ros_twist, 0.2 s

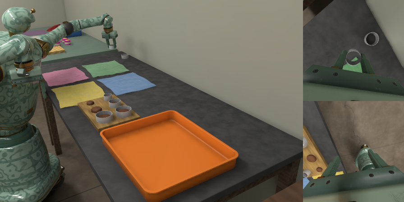R 432 -340 164, 0 -1 -100, -80 -61 0, 86. L 435 762 107, 3 23 -97, 98 -18 -1, 42. Base. Camera 1096 -1289 606, -16 90 -41, 99 16 -4

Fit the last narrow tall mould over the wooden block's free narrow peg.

right_twist: {linear: {x: 0.000, y: 0.000, z: 0.000}, angular: {x: 0.00, y: 0.00, z: 0.00}}
right_gripper: {position: 0.086}
left_twist: {linear: {x: 0.019, y: -0.036, z: 0.072}, angular: {x: 0.00, y: 0.00, z: -0.05}}
left_gripper: {position: 0.041}
cmd_vel: {linear: {x: 0.000, y: 0.000}, angular: {z: 0.00}}
